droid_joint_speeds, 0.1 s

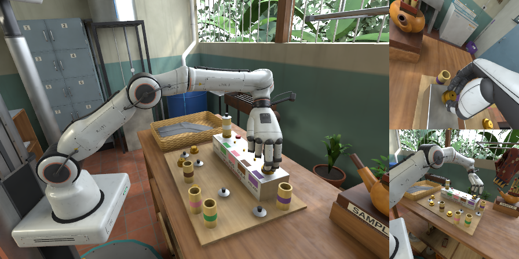R joints -16 50 50 -74 118 75, 747 57 134, 1 0 -100, -13 -99 0, 24, tips 20 43 176, 34 88 179, 8 88 178, -15 61 80, -31 59 72. Torso joints 434. Base. Camera 518 -566 568, -3 91 -42, 100 0 -7

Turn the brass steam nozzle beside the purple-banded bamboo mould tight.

[-0.01, -0.20, 0.32, 0.18, -0.40, 0.10, 0.80, -0.002, -0.010, 0.001, 0.001, 0.010, 0.002, 0.000, 0.010, 0.003, 0.000, 0.000, 0.000, 0.000, 0.000, 0.000, 0.000, 0.000, 0.000, 0.00]
